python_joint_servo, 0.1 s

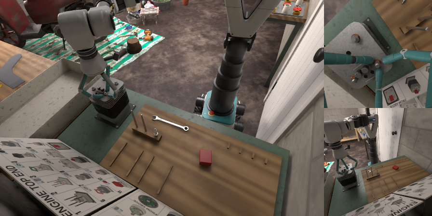R joints 67 71 -56 105 84 -101 19, 534 -466 147, 0 0 -100, 98 21 0, 23, tips 0 -17 168, 15 9 168, -15 12 171. Torso joints 319. Base. Camera 905 -74 662, -57 -25 -78, -32 94 -7
arm.servo_j([1.170, 1.239, -0.973, 1.838, 1.460, -1.759, 0.330])
arm.gripper.move(0.023)
arm.move_thumb(0.000, -0.017, 0.168)
arm.move_index(0.015, 0.009, 0.168)
arm.move_middle(-0.015, 0.012, 0.171)
torso.move(0.319)
base.move(0.000, 0.000, 0.000)

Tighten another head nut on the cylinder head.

arm.servo_j([1.165, 1.235, -0.976, 1.829, 1.457, -1.755, 0.200])
arm.gripper.move(0.026)
arm.move_middle(-0.020, 0.013, 0.172)
